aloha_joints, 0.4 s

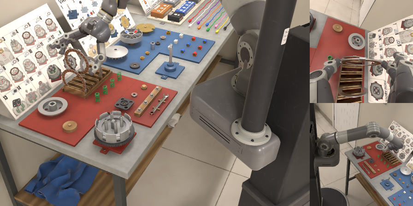R joints 14 58 31 81 10 54 -64, 691 258 154, -3 68 -73, 81 45 38, 116, tips 0 -71 176, 30 98 176, 0 68 178, -30 105 172. Torso joints 872. Base. Camera -438 689 862, 65 -45 -61, -57 -82 1
[0.236, 1.018, 0.541, 1.413, 0.168, 0.941, -1.118, 0.76, 0.000, -0.071, 0.176, 0.030, 0.098, 0.176, 0.000, 0.068, 0.178, -0.030, 0.105, 0.172, 0.872, 0.000, 0.000, 0.000]

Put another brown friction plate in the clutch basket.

[0.053, 0.739, 0.396, 1.680, 0.130, 0.734, -0.830, 0.66, 0.000, -0.058, 0.177, 0.030, 0.098, 0.176, 0.000, 0.048, 0.179, -0.030, 0.104, 0.173, 0.872, 0.000, 0.000, 0.000]
